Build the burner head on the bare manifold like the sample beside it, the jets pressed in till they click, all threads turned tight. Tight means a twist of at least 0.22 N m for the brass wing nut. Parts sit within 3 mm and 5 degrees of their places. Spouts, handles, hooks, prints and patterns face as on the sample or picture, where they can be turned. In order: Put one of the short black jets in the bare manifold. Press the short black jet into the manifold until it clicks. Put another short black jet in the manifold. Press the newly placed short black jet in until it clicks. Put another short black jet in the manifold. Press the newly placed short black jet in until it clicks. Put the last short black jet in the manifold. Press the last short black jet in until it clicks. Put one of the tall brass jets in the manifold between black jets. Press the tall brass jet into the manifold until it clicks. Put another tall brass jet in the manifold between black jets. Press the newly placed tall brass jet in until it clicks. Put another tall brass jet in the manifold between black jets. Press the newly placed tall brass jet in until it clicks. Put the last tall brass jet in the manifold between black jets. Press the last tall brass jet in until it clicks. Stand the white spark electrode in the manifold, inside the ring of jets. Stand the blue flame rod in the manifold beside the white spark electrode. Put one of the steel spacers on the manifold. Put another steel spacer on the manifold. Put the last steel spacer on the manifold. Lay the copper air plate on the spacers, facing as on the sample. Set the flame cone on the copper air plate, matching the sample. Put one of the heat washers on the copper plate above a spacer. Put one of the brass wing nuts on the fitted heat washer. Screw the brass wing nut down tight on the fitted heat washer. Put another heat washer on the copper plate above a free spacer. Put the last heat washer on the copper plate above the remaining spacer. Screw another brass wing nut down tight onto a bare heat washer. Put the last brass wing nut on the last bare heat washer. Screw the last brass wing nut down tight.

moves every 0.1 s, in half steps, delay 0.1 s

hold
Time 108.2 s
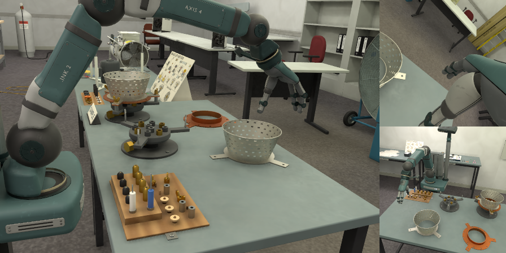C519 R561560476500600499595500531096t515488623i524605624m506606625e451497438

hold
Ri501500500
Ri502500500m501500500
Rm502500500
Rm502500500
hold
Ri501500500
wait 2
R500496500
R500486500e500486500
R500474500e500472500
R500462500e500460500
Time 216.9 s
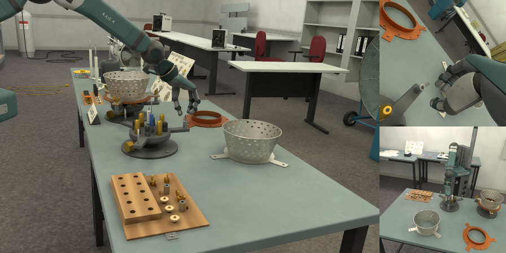C519 R496581528508600495589495545022t515528624i524565625m506566625e397486486

R502512392506524501500
R501518390504524502500
R501520390504524502500
R503520389506524501500
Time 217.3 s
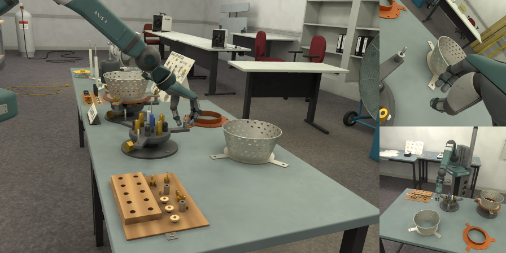C519 R496585505507600498596494528022t515528624i524565625m506565626e397482477

R503520389506526501500
R501520387506526501500
R500520386506526501500
R500518388506526501500
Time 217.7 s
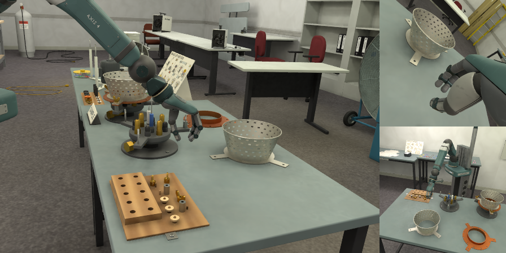C519 R497589482506600501599494509022t515528624i524565625m506565626e398482468

R500520388506524501500
R501520387504526499500
R501520387504526499500
R499520387506526501500
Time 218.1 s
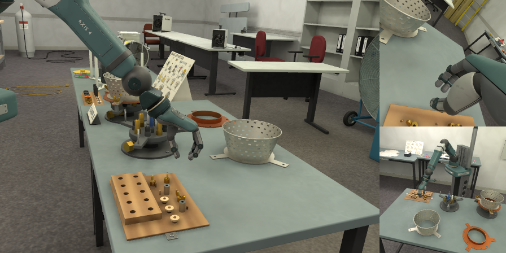C519 R497593459506600504599494490022t515528624i524565625m506565626e399483458

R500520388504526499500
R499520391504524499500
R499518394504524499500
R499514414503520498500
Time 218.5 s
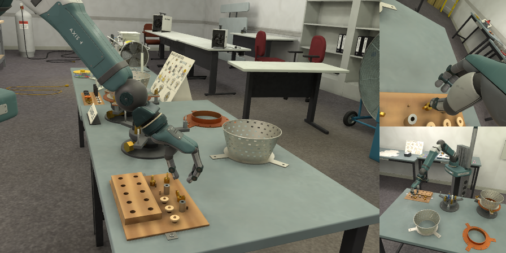C519 R497598436508599507596495471022t515528624i524565625m506565626e401487449

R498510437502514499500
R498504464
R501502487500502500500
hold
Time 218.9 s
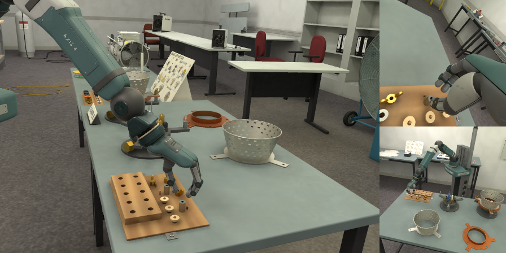C519 R497599428509599508594495465022t515528624i524565625m506565626e401489445

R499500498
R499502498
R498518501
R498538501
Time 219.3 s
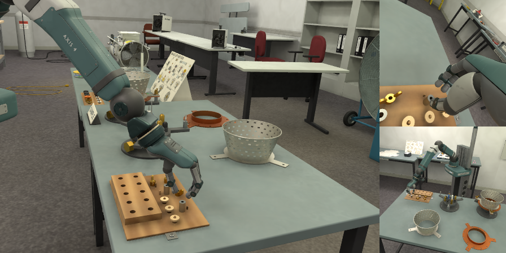C519 R497600428509599508594495465022t515528624i524565625m506565626e402490445

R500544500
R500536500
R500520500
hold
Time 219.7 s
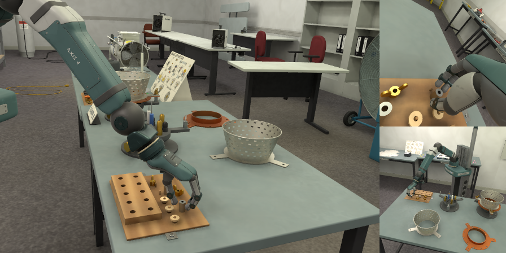C519 R497608428509599508594495465022t515528624i524565625m506565626e404494444

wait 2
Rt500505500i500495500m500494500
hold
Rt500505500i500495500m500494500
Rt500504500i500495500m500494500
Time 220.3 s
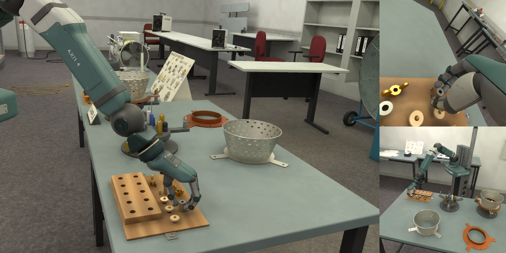C519 R497608428509599508594495465013t515532624i524561625m506560626e404494444

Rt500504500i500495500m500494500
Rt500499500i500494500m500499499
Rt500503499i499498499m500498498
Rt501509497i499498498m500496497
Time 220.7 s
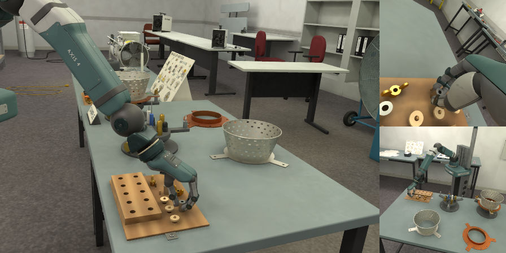C519 R497608428509599508594495465009t515533625i525556626m506557626e404494444

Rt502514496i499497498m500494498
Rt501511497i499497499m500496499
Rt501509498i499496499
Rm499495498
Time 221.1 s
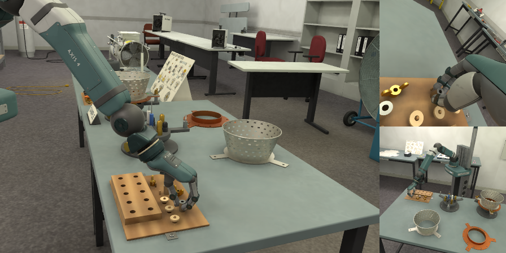C519 R497608428509599508594495465007t515535624i524558625m507557626e404494444

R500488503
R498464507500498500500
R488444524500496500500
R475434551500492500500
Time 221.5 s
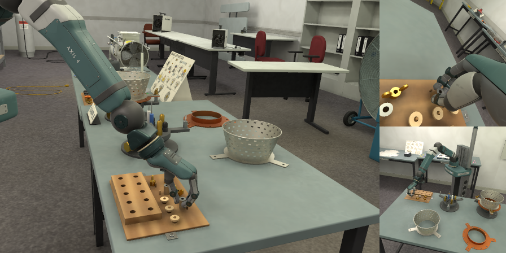C519 R497603429509599508594494466007t516535624i524558625m506556626e402489446

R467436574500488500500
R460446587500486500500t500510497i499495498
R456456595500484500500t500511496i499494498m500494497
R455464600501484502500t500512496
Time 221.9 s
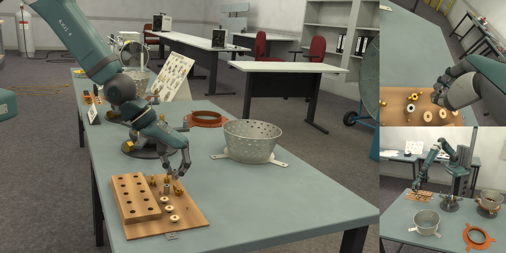C519 R489591445509599508596494474007t515535624i524557625m506556626e393477454

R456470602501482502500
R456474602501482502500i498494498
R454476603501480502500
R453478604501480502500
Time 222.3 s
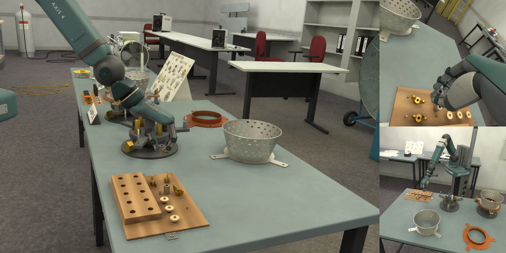C519 R479584466507599509599494487006t515536624i524557625m506556625e385469462

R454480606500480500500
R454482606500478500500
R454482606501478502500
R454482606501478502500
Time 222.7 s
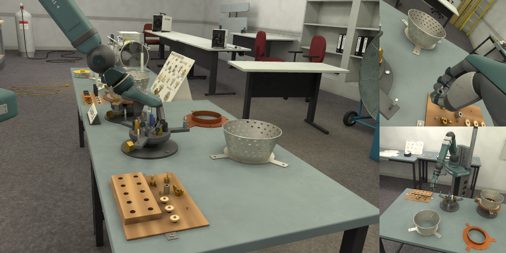C519 R469580487506599510600494503006t515536624i524557625m506556625e378464469

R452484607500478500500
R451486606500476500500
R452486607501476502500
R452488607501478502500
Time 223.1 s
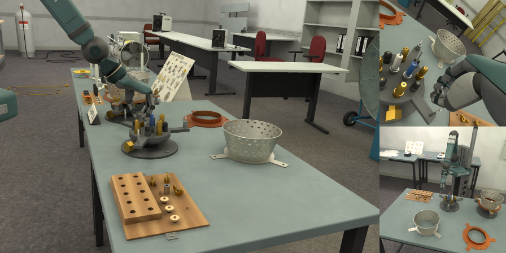C519 R459577509504599511598494520006t515536624i524557625m506556625e372461476

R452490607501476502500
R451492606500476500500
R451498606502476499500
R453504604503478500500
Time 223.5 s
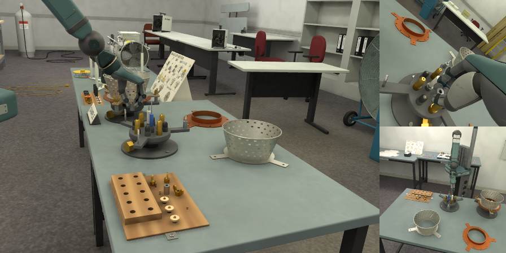C519 R449575531501599511593495537006t515536624i524557625m506556625e369461483

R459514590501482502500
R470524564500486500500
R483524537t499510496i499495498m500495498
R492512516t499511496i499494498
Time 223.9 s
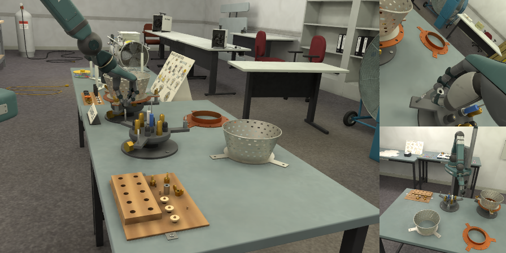C519 R441579547500599511587495548006t515536624i524557625m506556625e370464489

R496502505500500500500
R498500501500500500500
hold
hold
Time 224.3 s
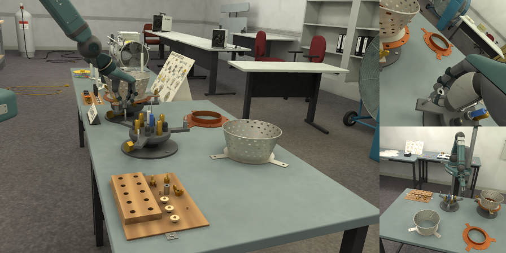C519 R441580548500599512587495548006t514535624i524557625m506556626e370464489

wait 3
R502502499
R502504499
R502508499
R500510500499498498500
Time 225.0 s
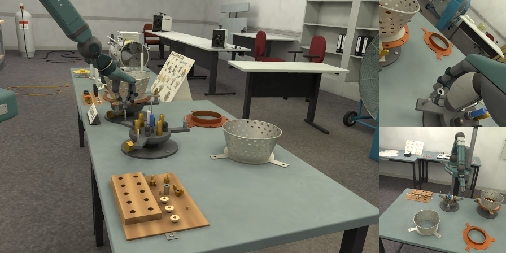C519 R441580548500599511587495548006t514535624i524557625m506556626e370465490

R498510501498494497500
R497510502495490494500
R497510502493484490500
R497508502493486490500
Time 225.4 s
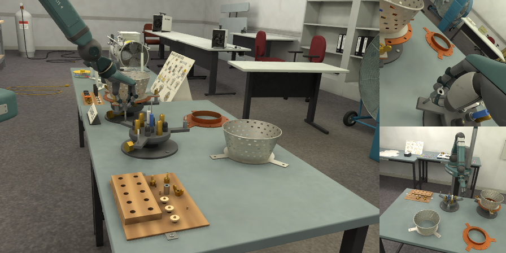C519 R441583548503600509584493553006t514535624i524557625m506556626e371466491

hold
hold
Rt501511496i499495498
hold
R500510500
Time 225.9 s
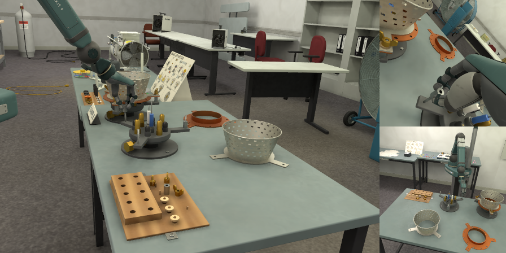C519 R441583548505600507581492557006t514535624i524557625m506556626e371466491

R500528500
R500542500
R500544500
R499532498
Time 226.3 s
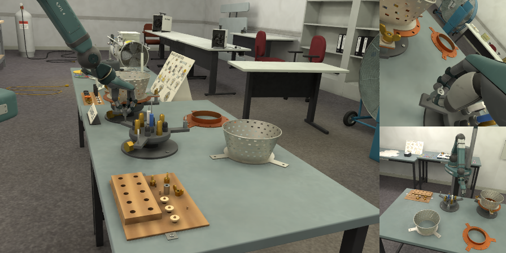C519 R441590548505600507581492557006t514536624i524557625m506556626e375470494

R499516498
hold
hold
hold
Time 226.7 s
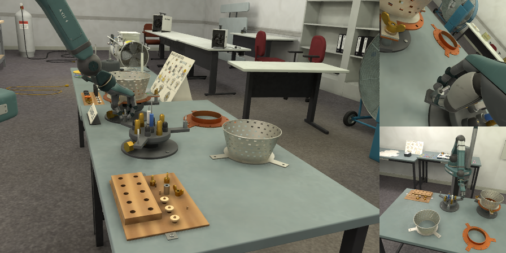C519 R441593548506600507581492557006t514536624i524557625m506556626e376471495

R500502500t501505499i499497500m500497499
Rt500501500i500499500m500499500
R500500500t500498500i500502500m500502500
R500494500t500496500i500504500m500504500
R499476498t500494500i500507500m500509500
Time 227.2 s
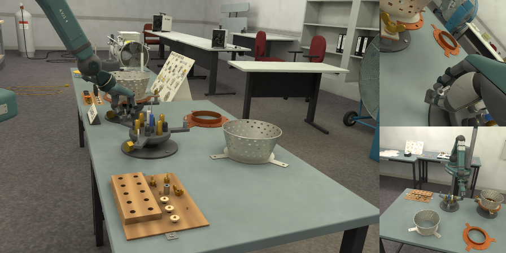C519 R441593548505600507581492557010t514533624i524559625m506558626e376471495

R500454497t500494500i500506500m500508499
R503434490500502500500t501497500m500505499
R509428478503508500500m500501500
R520440453507518502500
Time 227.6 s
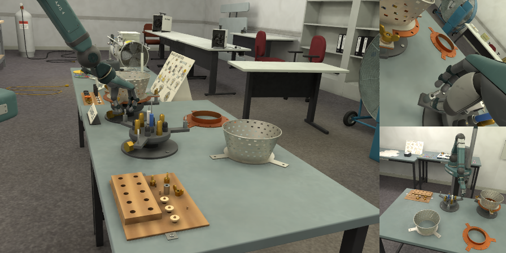C519 R441583547506600507582491556023t515528624i524565625m506566625e370464489

R531458427509528506500
R539476414509532506500
R540490409511534504500
R541502408511534504500
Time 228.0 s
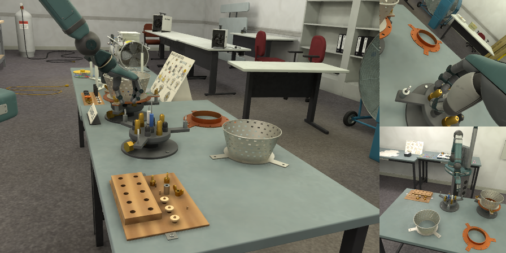C519 R448575532504599513592491538023t515528624i524565626m506566626e368461481

R542506405511534504500
R543512404512536503500
R542514405511536502500
R542516405511534502500
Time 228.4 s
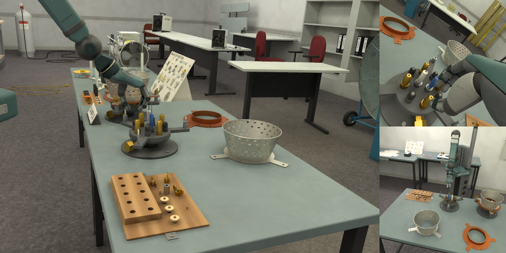C519 R457576513506598521599492511023t515528624i524565626m506566626e372461475

R540518403511534502500
R539518402511534502500
R539518402513534501500
R541520400513534501500
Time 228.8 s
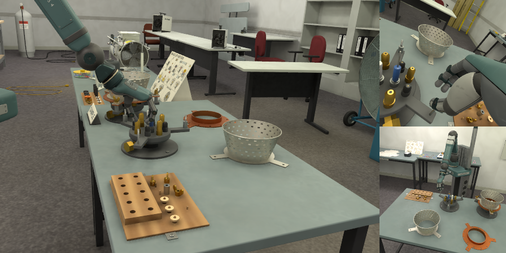C519 R465580494510596527599494485023t515528624i524565626m506566626e378464469

R541522400512534499500
R541524400513534498500
R540526399513534498500
R540528399513534498500
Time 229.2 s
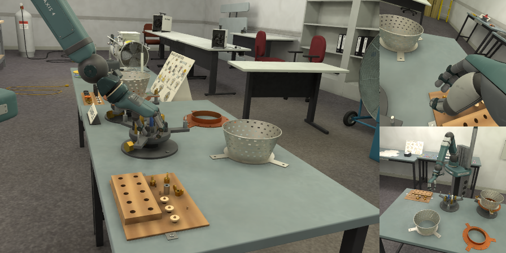C519 R474585474518593533592496460023t515528624i524565626m506566626e385469462

R540534399513532498500
R539540404512530499500
R535544412510528497500
R524544435508520497500
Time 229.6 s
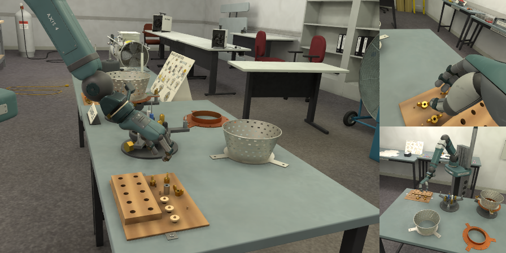C519 R483592454527589537580500440023t515528624i524565626m506566626e393477454

R512540462503512498500
R504524482
R501508492
hold
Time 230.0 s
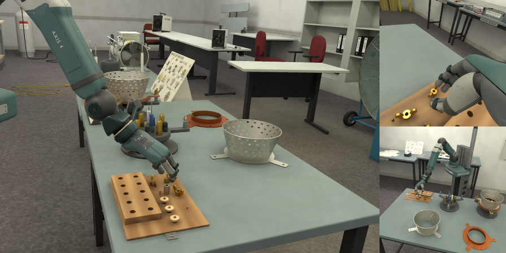C519 R486599447531588537575501434023t515528624i524565626m506566626e397481452

R499500498500500500500
R500504500i500499500m500499500
R500520500t500501501
R498538501
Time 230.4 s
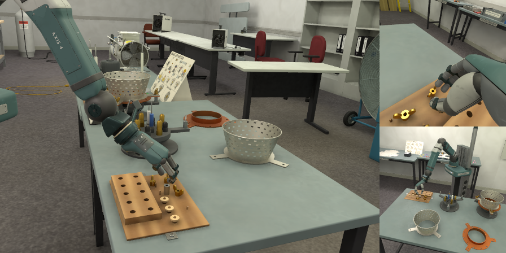C519 R486600447531588537575501434022t515528624i524565626m506565626e398483451

R498544501t500501500
R500536500
R500520500
hold
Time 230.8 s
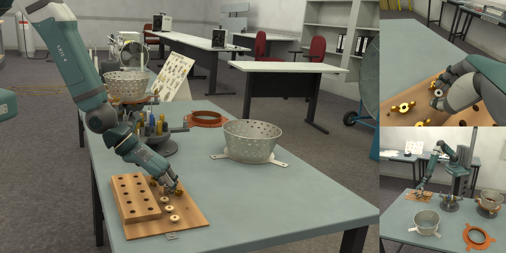C519 R486607447531588537575501434021t515529624i524564626m506565626e401487451

hold
R499500498
Rt500505500i500494500m500494500
hold
Ri500494500m500494500
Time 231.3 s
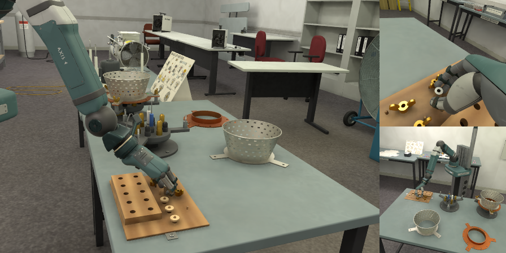C519 R486608447531588537575501434013t515532624i524560626m506560626e402488451

Rt500504500i500494500m500494500
Rt500499500i499499500m500494500
Rt500504499i499498499m500498499
Rt501510497i499496498m500498498
